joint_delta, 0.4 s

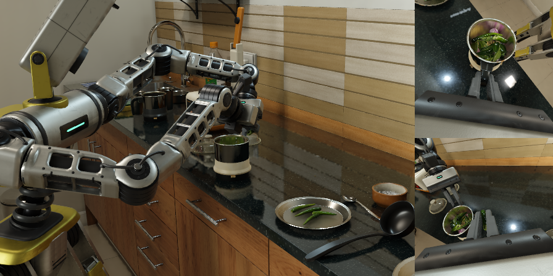R joints 74 -15 -57 69 -118 60 -2, 468 285 169, 22 80 -55, 96 -27 -1, 11. L joints -29 110 12 78 -33 85 -104, 392 434 89, -1 -59 -81, -100 2 0, 14. Torso joints 389. Camera 780 -1017 545, -31 91 -29, 95 31 -4

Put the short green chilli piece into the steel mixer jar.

R540453392501517418589498 L499500500500500498501496
